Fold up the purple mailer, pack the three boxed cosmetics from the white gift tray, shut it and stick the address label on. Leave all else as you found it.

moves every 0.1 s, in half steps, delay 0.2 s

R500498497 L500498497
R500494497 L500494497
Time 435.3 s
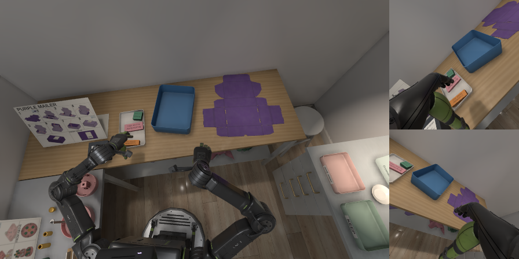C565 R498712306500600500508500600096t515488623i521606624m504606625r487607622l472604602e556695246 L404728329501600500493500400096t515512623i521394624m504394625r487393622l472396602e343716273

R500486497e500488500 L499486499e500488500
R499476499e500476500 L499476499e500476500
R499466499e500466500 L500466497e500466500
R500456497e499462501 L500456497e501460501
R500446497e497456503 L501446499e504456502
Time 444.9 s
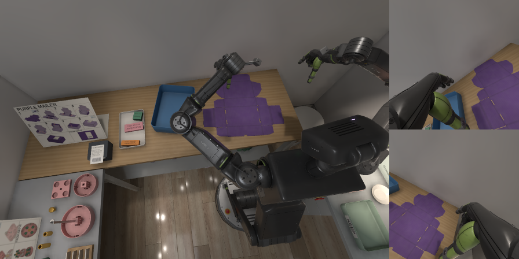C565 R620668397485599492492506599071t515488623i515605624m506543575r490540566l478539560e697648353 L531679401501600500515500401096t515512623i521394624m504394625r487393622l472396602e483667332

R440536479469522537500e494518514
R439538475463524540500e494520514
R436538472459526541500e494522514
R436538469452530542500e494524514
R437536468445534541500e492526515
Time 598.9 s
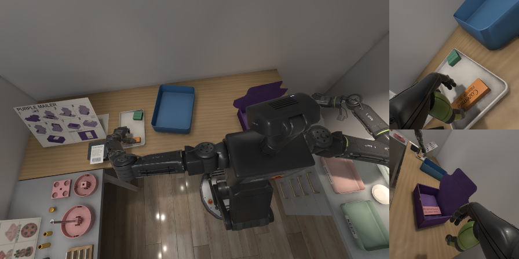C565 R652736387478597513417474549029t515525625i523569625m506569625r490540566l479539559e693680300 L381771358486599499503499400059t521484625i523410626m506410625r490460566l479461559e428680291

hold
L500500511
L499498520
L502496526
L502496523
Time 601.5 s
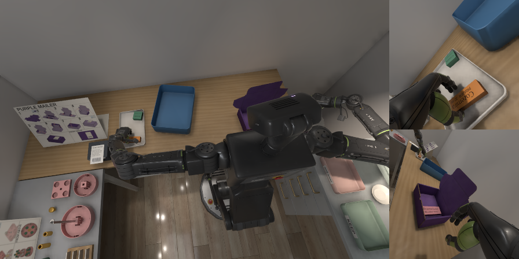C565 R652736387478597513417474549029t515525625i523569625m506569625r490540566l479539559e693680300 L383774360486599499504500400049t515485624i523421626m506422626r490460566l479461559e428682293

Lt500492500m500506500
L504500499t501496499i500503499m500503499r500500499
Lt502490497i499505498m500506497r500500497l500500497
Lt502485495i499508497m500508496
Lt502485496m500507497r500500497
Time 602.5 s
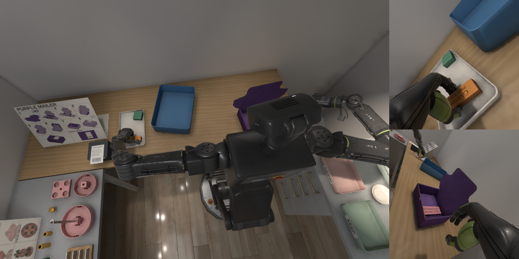C565 R652736387478597513417474549029t515525625i523569625m506569625r490540566l479539559e693680300 L385776359486599499503500400029t515477624i523433625m506433625r490460561l479460555e428681292

L501418501t501483496r500499497l500500498
L501394501
L499382499500498500500
L508390500500500500500r500499499l500499499
L554436508500510500500
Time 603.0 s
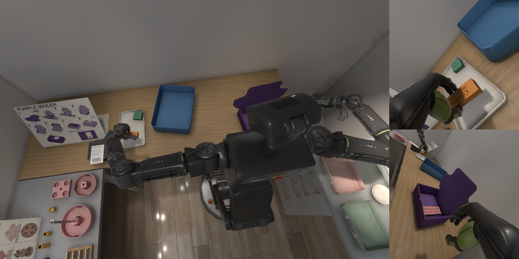C565 R652736387478597513417474549029t515525625i523569625m506569625r490540566l479539559e693680300 L385756359486599500504500400029t515477624i523433625m506433625r490459557l479460552e429676283

L599480515500520500500
L621500518499524499500r499499499l500499499
L625504517499524499500
L625504517501524499500
L624504516501524499500
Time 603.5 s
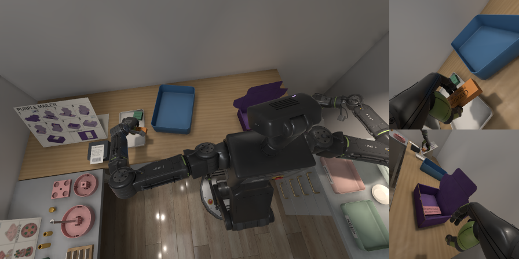C565 R652736387478597513417474549029t515525625i523569625m506569625r490540566l479539559e693680300 L403745362485599501492500400029t515477624i523433625m506433625r490458556l478458551e432669274

L623502517499524499500
L624502518499524499500
L624502518501524499500
L623502517501524499500
L624502518500524497500
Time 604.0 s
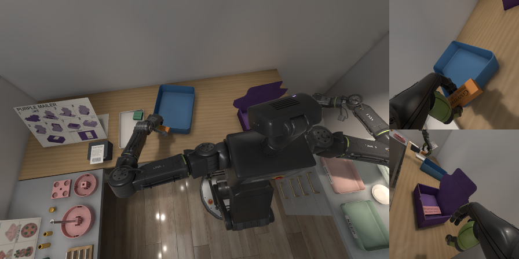C565 R652736387478597513417474549029t515525625i523569625m506569625r490540566l479539559e693680300 L440746367486599504467499405029t515477624i523433625m506433625r490458556l478458551e432667275

L621504518499524499500
L621504518500524500500
L623502517501524499500
L623502517501524499500
L623502517501524499500e500558593
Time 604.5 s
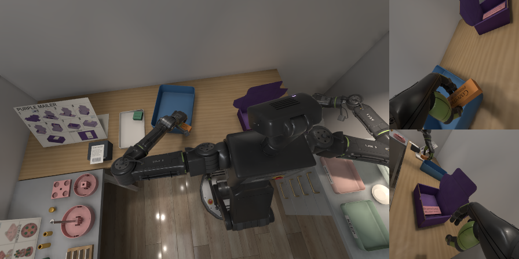C565 R652736387477597513417474549029t515525625i523569625m506569625r490540566l479539559e693680300 L474748372487599507447499415029t515477624i523433625m506433625r490458556l478458551e429675286

L620502517500524500500e508562602
L621500518500524500500e520564612
L621502516499524499500
L623502517501524499500
L621502516501524499500
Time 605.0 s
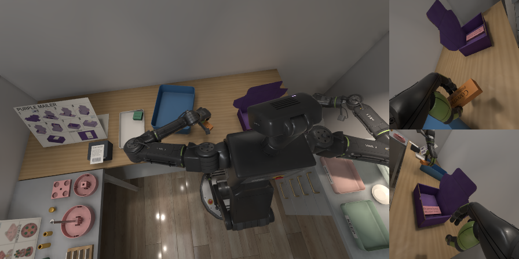C565 R652736387478597513417474549029t515525625i523569625m506569625r490540566l479539559e693680300 L508749377490599510429499430029t515477624i523433625m506433625r490458556l478458551e430692312

L621502516500524500500
L621500516500524500500e584538610
L621500516501524499500e591528601
L621502516501524499500e596524588
L620502514501524499500e601518579
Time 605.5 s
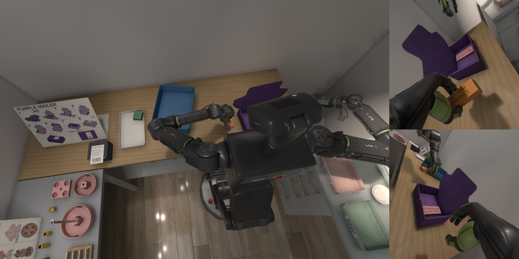C565 R652736388477597513417474549029t515525625i523569625m506569625r490540566l479539559e693680300 L541750382492599511415499448029t515477624i523433625m506433625r490458556l478458551e448707344

L620500514501524499500
L618500513500524497500
L620500514500524497500
L610502512501522499500
L569500507501514499500
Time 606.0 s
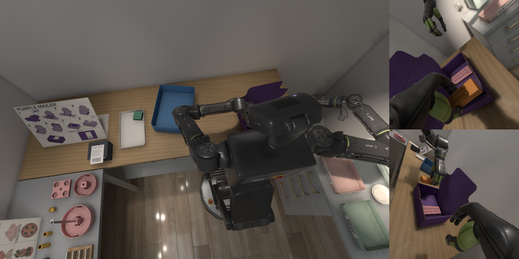C565 R652736388477597513417474549029t515525625i523569625m506569625r490540566l479539559e693680300 L575751386495599513405499468029t515477624i523433625m506433625r490458556l478458551e477711364

hold
hold
hold
hold
hold
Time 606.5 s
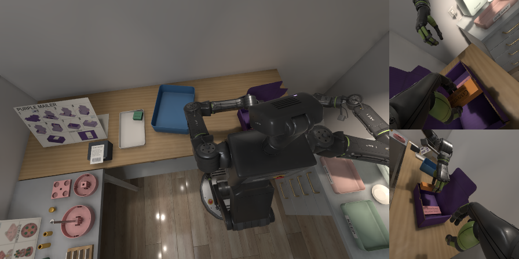C565 R652736388477597513417474549029t515525625i523569625m506569625r490540566l479539559e693680300 L587751388497599513403500476029t515477624i523433625m506433625r490458556l478458551e491711369

hold
L497496497
hold
hold
hold
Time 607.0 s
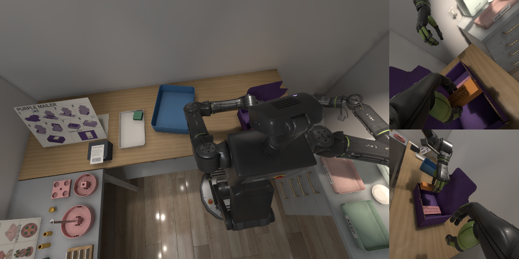C565 R653736388477596513417474549029t515525625i523569625m506569625r490540566l479539559e693680300 L587751388497599513403500476029t515477624i523433625m506433625r490458556l478458551e490711369

L499498499
L497508511
L495526535500502500500
L493548539500504500500
L496564520
L499572501
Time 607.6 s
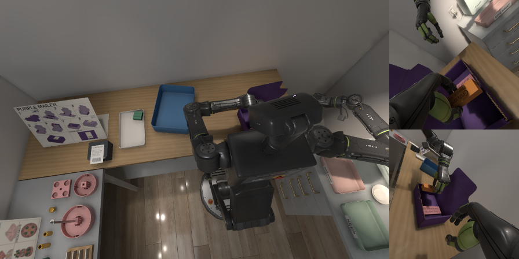C565 R652736387477596513417474549029t515525625i523569625m506569625r490540566l479539559e693680300 L587753390497599514403500476029t515477624i523433625m506433625r490458556l478458551e490711369

L497574497
L497560497
L499538496
L500520497t500483497m500509497r500499500
L499514499e506500500
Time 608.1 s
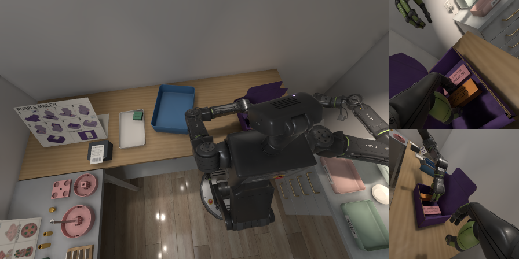C565 R652736387477596513417474549029t515525625i523569625m506569625r490540566l479539559e693680300 L586773395497599513402500478029t515477624i523433625m506433625r490458556l478458551e491720365

L499510499
L499504499
hold
hold
Lt501491498i500504499m500504498
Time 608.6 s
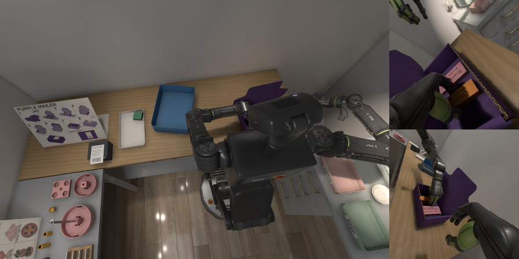C565 R652736388477596513417474549029t515525625i523569625m506569625r490540566l479539559e693680300 L586777395497599514402500478029t514477624i523434625m507433625r490457556l478458551e492720364

Lt501500500i500501500m500501500
Lt500502500i500498500m500498500
Lt500504500i500496500m500496500
Lt500509500i500488500m500488500r500501502l500501501
Lt501521500i500477500m500477500r500503503l501503503
Lt501516500r500502506l500501504
Lr500501504l500500505
Lr500500503l501501504
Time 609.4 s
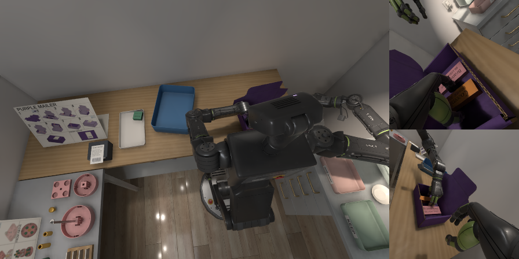C565 R652736388477596513417474549029t515525625i523569625m506569625r490540566l479539559e693680300 L586777395497599514402500478063t515493625i524415626m507415626r490459558l478460553e492721364

Lm499498500r500500502l501501504
L499482499m499498500r500500502l501501503
L499454499t500499500r500500502
L499430499m500500499r500500502
L499416499m500501500r500500502
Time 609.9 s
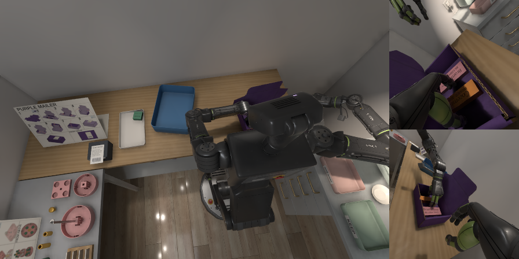C565 R652736388477596513417474549029t515525625i523569625m506569625r490540566l479539559e693680300 L586776395497599514402500478075t515499624i524409625m506408625r490460563l479461559e492720364

L499408499
L497406497
L470424495500494503500
L424456489500484503500
L389478483501476501500e406486473
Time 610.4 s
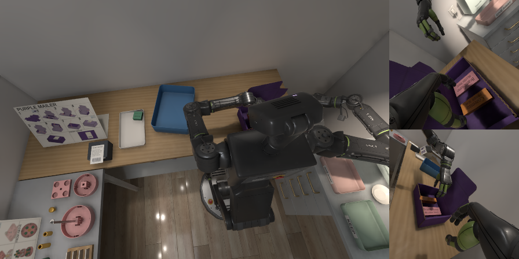C565 R652736388477596513417474549029t515525625i523569625m506569625r490540566l479539559e693680300 L586754395497599514402500478074t515498624i524409625m506409625r490460566l479461559e490711369

L378484480501474501500
L380484480501474501500
L383484480500474503500
L382484482501474504500
L383484483501474504500
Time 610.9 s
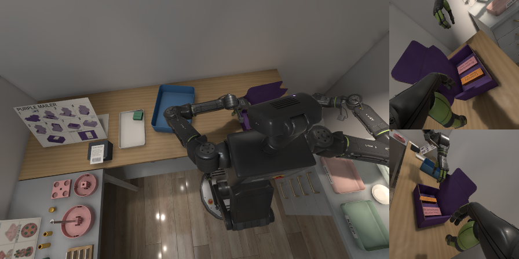C565 R652736387477597513417474549029t515525625i523569625m506569625r490540566l479539559e693680300 L556746390493599514410499456074t515498624i524409625m506409625r490460566l479461559e467707361

L380486483500474503500
L377490486500476503500
L377492489501476501500e428458403
L381494493501476501500
L381496496500476503500
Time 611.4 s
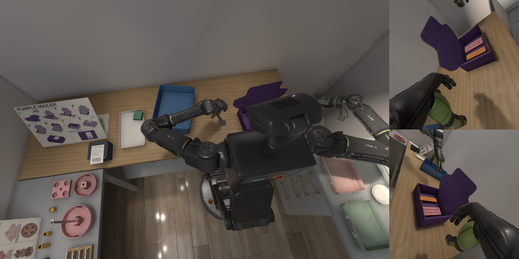C565 R652736387477596513417474549029t515525625i523569625m506569625r490540566l479539559e693681300 L523742386487598513423498436074t515498624i524409625m506409625r490460566l479461559e443700339

L381500499500476503500
L380502503501478504500
L378504504503478503500
L381508507501478501500
L379512511500478503500
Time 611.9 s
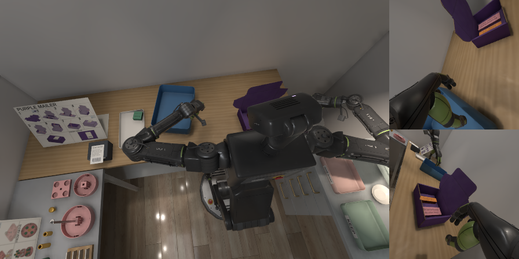C565 R652736387477596513417474549029t515525625i523569625m506569625r490540566l479539559e693680300 L491742386482598511439498421074t515498624i524409625m506409625r490460566l479461559e430689313

L382514514501478501500
L382516517501480501500
L382518520501480501500
L385518520501480501500
L383520519501480504500
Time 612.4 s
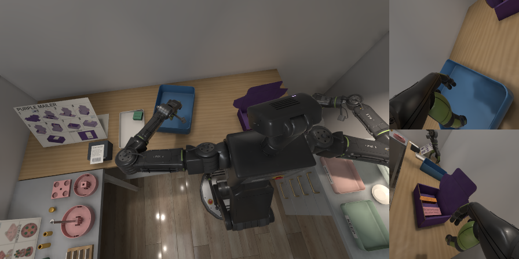C565 R652736387477596513417474549029t515525625i523569625m506569625r490540566l479539559e693680300 L458745389479597508456498410074t515498624i524409625m506409625r490460566l479461559e428682297

L382520520501480504500
L383520521501480501500
L385518520501480501500
L386518521501480504500
L386518521501480504500e502514537
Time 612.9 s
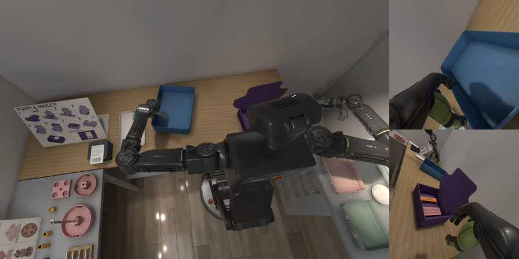C565 R652736387477596513417474549029t515525625i523569625m506569625r490540566l479539559e693680300 L425751395477597505475499403074t515498624i524409625m506409625r490460566l479461559e428683298

L386518521503480503500
L382516523503480503500
L413516515501486501500
L460506507
L493498501500498503500
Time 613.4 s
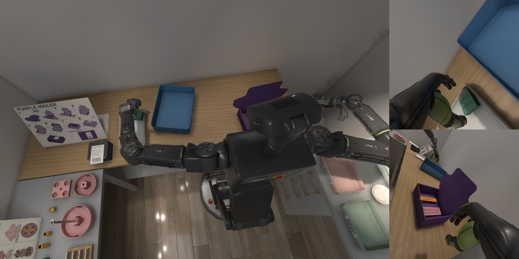C565 R652736387477597513417474549029t515525625i523569625m506569625r490540566l479539559e693680300 L394756400475597502493500400074t515498624i524409625m506409625r490460566l479461559e429688308

hold
hold
hold
hold
hold
L500498500
